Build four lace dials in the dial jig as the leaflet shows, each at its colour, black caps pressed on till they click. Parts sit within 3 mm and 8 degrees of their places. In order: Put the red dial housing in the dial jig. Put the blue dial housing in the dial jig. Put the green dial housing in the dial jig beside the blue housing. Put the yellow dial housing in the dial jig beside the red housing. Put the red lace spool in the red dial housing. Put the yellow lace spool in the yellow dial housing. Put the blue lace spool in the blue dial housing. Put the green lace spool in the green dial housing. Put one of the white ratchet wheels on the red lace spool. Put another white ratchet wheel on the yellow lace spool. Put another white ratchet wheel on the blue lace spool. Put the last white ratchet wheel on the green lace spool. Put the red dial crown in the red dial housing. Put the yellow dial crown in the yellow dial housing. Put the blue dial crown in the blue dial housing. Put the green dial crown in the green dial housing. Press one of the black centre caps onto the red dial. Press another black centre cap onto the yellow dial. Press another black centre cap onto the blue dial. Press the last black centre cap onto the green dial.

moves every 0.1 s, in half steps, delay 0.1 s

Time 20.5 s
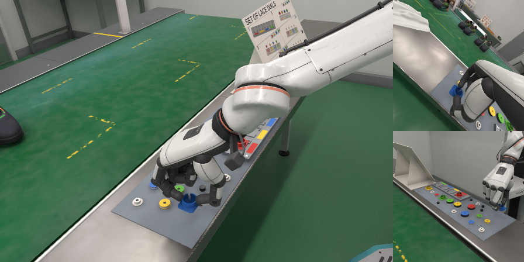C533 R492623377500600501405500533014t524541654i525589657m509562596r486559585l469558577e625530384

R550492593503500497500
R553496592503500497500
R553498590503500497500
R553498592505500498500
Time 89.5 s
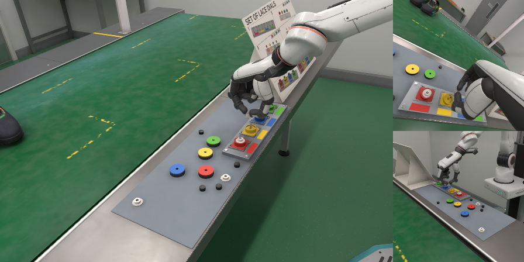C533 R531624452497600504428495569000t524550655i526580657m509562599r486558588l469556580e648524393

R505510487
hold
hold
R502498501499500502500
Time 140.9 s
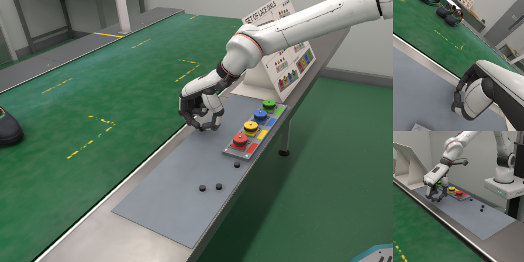C533 R496631454500600500414500551000t525549655i526577658m509561596r486558585l470558577e619535405

R554452461
R569468448m500501497r499501497l500501497
R577486442
R580498439
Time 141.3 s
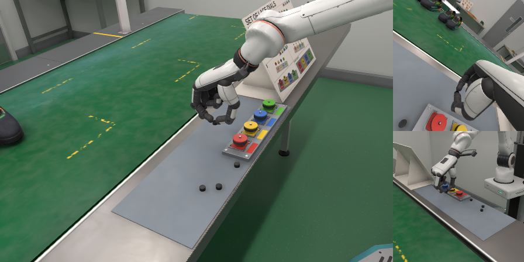C533 R507624446499600500414499551000t525549655i527577658m509562592r486559582l469559574e630529400

R577502442m500501498r500502499
R556508460
R531512477
R514510490
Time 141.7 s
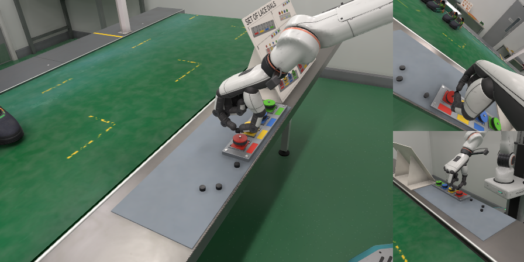C533 R521626435499600501414499551000t525549655i527577658m509563590r486560581l469559573e645524393

R505502498
hold
hold
R500500500
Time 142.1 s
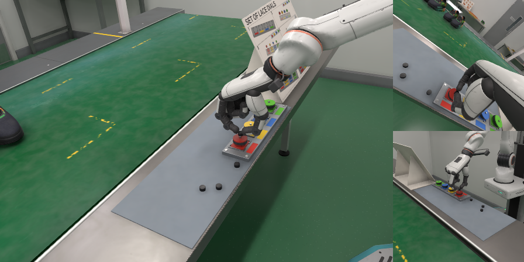C533 R522626435500600500414500551000t525549655i527577658m509563590r486560581l469559573e645524393

R500502500
R500504500
R502504501
R502506501
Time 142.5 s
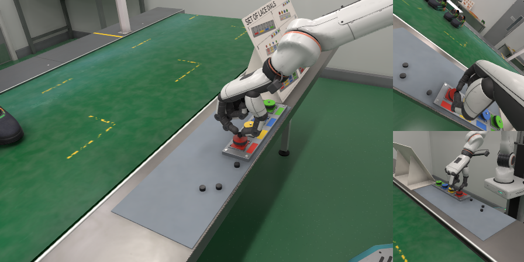C533 R521627435500600500414500551000t525549655i527577658m509563590r486560581l469559573e644524393

R502506501
R502508501
R503512499
R503516499
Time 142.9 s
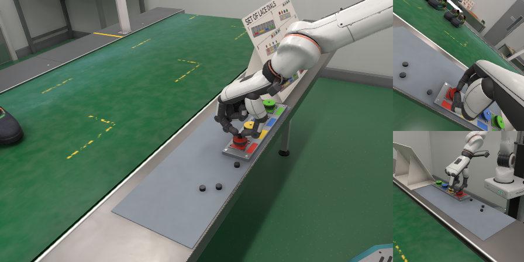C533 R521628435500600500414500551001t525548655i527577657m509563590r486560581l469559573e644524393

R503522499
R502524501
R502526501t500506499m500500501r500500501l501499501
R504528499
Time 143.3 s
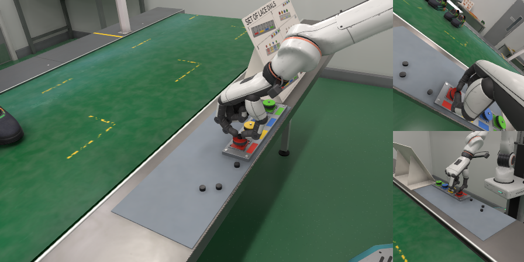C533 R521629435499600500414499551001t524548654i527577656m509563590r486560581l469559573e643525393

R504532499
hold
R504528501
R504518501t501506500r499501499l500500499
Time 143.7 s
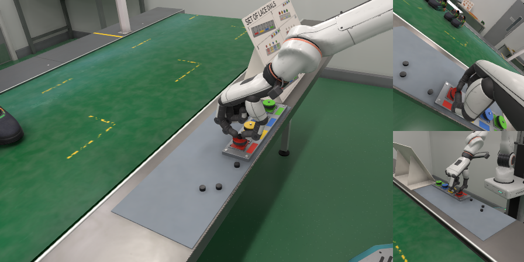C533 R521630435499600500414499551001t524548653i527578657m509563591r486560582l469559574e643525393

R504508501
R504502501
R502498501
R502498501
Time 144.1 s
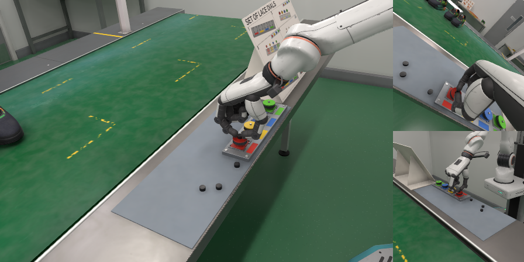C533 R521629435500600500414500551001t524549654i527578657m509563591r485561581l469559573e643525393

hold
hold
R502498501
R502494501
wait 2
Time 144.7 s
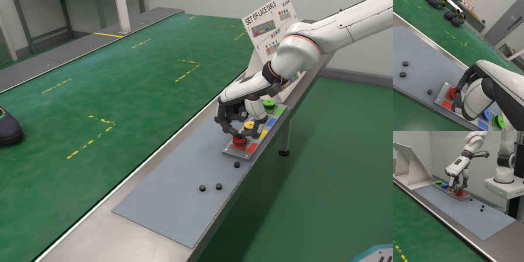C533 R521628435500600500414500551001t524549655i527578657m509563591r485561581l469559573e644525393

hold
R502500501t500503499i500497499
R502502501t500500499i500499500
Rt500499500i500501500
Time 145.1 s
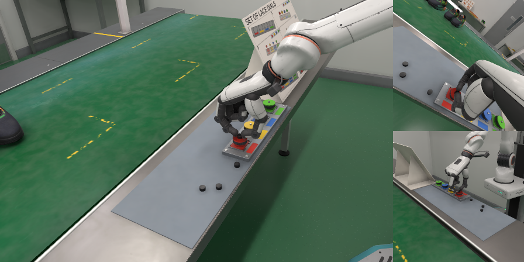C533 R521629435500600500414500551001t524548655i526578658m509563591r485561581l469559573e644525393

Rt500498500i500502500
Rt500497500i500503500
Rt500496500i500504500
Rt500492500i499511499m500499505r500499502l500499502
Rt500492500i498512499m500500508r500497508l501498508
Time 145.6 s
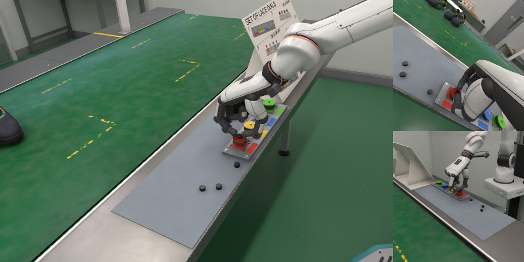C533 R521629435500600500414500551006t524545654i526582657m509563591r485561581l469558573e643525393

Rt500496500m500500509l501498507
Rt501501500m500500508r500500505l501499503
R501496496t501504500i500498500m500499506r500500503l500500502
R499490489m500499504r500500503l501500502
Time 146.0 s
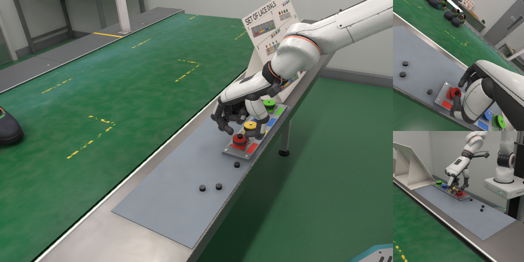C533 R521629435500600500414500551016t524540654i525593657m509562602r485558589l469556580e644525393

R496486469500498500500r500500503
R490490442500494500500t500501500m500500501r500500503l501500502
R487500426500492500500r500499502l500500502
R489516428500494500500
